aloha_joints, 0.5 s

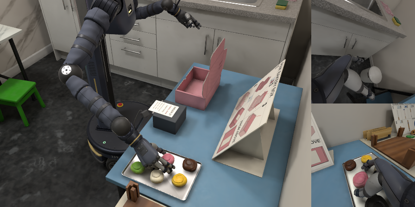R joints -31 54 25 73 87 -18 27, 412 -690 20, 62 28 -74, 47 -88 5, 68, tips 15 5 125, 24 87 126, 7 89 125, -10 40 66, -21 39 60. L joints -15 31 -3 139 3 -77 129, 453 276 133, 73 -46 -50, -26 -87 42, 96, tips 15 12 123, 24 -105 124, 6 -106 125, -10 -40 66, -22 -39 60. Torso joints 680. Base. Camera 515 -1378 890, -15 75 -64, 98 17 -3
[-0.256, 0.547, -0.052, 2.426, 0.053, -1.337, 2.249, 1.00, 0.015, 0.012, 0.123, 0.024, -0.105, 0.124, 0.006, -0.106, 0.125, -0.010, -0.040, 0.066, -0.022, -0.039, 0.060, -0.545, 0.948, 0.442, 1.277, 1.520, -0.308, 0.469, 0.71, 0.015, 0.005, 0.125, 0.024, 0.087, 0.126, 0.007, 0.089, 0.125, -0.010, 0.040, 0.066, -0.021, 0.039, 0.060, 0.680, 0.000, 0.000, 0.000]

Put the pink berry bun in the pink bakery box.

[-0.254, 0.546, -0.053, 2.427, 0.052, -1.340, 2.249, 1.00, 0.015, 0.012, 0.123, 0.024, -0.106, 0.124, 0.005, -0.106, 0.125, -0.010, -0.040, 0.066, -0.021, -0.039, 0.061, -0.535, 0.948, 0.435, 1.267, 1.530, -0.318, 0.459, 0.51, 0.015, 0.014, 0.124, 0.024, 0.077, 0.125, 0.006, 0.079, 0.125, -0.010, 0.040, 0.067, -0.021, 0.039, 0.060, 0.679, 0.000, 0.000, 0.000]
